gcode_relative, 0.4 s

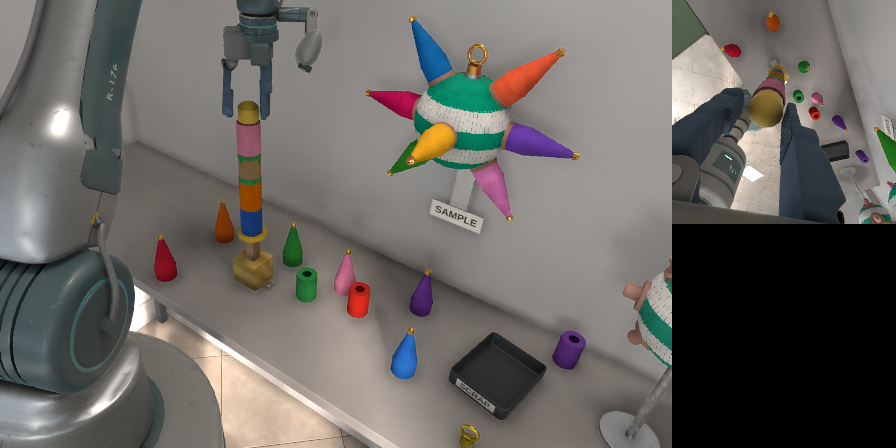R 587 222 414, 1 0 -100, 69 -72 0, 49. Base. Camera -108 -385 799, 70 43 -57, 56 -83 7

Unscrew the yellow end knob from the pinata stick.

G91 G1 X-1.8 Y0.3 Z-0.4 A0.0 B0.0 C-3.0 S30.3
